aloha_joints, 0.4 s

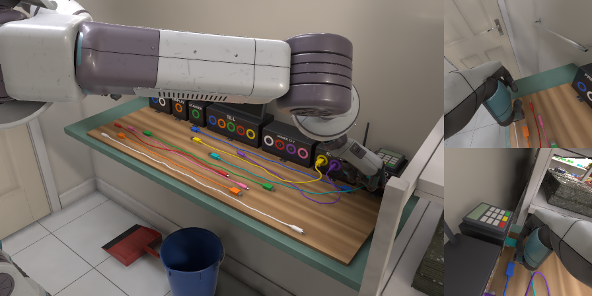R joints 94 51 -121 79 -130 71 -33, 751 -556 54, 29 -5 -96, -6 -100 3, 0, tips 24 48 133, 28 66 135, 9 55 79. L joints 108 50 -129 122 -123 96 -2, 557 330 150, 28 4 -96, 9 -100 -2, 11, tips 24 -36 133, 26 -81 135, 8 -54 93. Torso joints 558. Base. Camera -223 -839 730, 66 55 -51, 64 -77 0
[1.893, 0.865, -2.243, 2.123, -2.139, 1.679, -0.031, 0.09, 0.024, -0.036, 0.133, 0.026, -0.081, 0.135, 0.008, -0.054, 0.093, 1.647, 0.897, -2.103, 1.382, -2.271, 1.244, -0.578, 0.00, 0.024, 0.048, 0.133, 0.028, 0.066, 0.135, 0.009, 0.055, 0.079, 0.558, 0.000, 0.000, 0.000]

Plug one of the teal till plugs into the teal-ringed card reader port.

[1.892, 0.864, -2.243, 2.120, -2.139, 1.677, -0.033, 0.09, 0.024, -0.036, 0.133, 0.026, -0.081, 0.135, 0.008, -0.054, 0.093, 1.646, 0.890, -2.102, 1.371, -2.267, 1.240, -0.584, 0.00, 0.028, 0.067, 0.121, 0.032, 0.047, 0.122, 0.009, 0.055, 0.079, 0.558, 0.000, 0.000, 0.000]
